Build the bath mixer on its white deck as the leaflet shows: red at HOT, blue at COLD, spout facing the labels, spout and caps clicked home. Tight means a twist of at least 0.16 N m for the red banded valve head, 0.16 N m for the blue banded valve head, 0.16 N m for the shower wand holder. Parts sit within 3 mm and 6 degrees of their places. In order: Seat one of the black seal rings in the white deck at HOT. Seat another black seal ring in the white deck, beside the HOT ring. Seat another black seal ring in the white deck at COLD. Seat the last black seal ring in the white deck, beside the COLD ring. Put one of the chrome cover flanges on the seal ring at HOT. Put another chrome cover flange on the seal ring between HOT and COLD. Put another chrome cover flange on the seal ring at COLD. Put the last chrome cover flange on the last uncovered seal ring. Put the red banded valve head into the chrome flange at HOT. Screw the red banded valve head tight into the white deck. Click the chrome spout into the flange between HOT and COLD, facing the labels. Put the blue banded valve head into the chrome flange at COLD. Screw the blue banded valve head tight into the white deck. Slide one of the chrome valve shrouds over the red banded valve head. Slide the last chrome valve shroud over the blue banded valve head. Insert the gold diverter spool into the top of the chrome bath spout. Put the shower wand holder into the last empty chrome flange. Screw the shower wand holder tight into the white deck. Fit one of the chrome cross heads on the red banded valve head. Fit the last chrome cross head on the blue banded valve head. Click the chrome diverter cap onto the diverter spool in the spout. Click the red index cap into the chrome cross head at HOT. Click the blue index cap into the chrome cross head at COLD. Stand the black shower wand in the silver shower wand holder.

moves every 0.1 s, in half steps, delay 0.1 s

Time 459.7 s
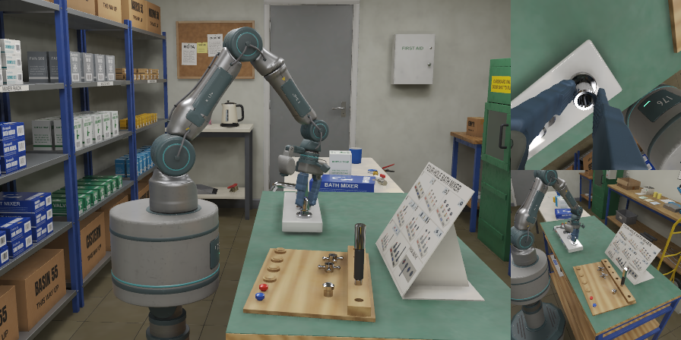C510 R537608706479597492409478465035e491476691

R499502519499616504500
R503500519499618504500
R509500518502618504500
R512500513503616503500
R514500511502616504500
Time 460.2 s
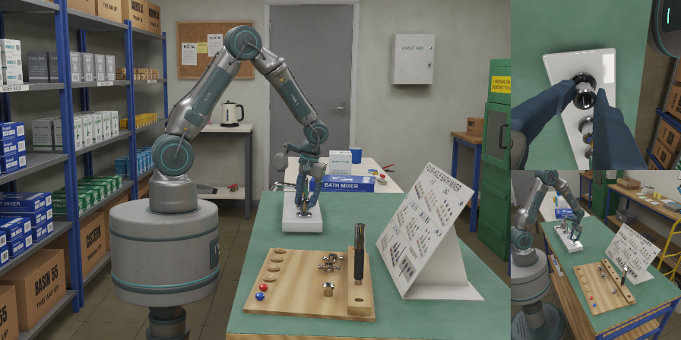C510 R538608711483597514423477560035e489474687

R518500506502618503500
R520500504503618503500
R521500500504618502500
R521500493504616499500
R519500489504614498500
